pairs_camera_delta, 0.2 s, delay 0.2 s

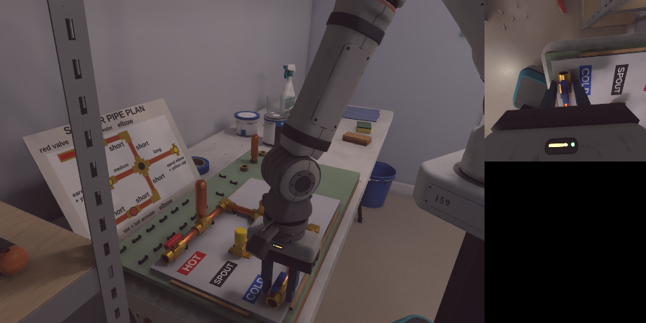R 63 220 584, -3 92 40, -89 -21 41, 32. Base. Camera 509, 3 -91 -40

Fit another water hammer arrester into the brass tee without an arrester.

position x=+0 y=-23 z=-5 rotation rx=+0.0 ry=+0.2 rz=+0.1 | base forward=+0 left=+0 turn_left=+0.0
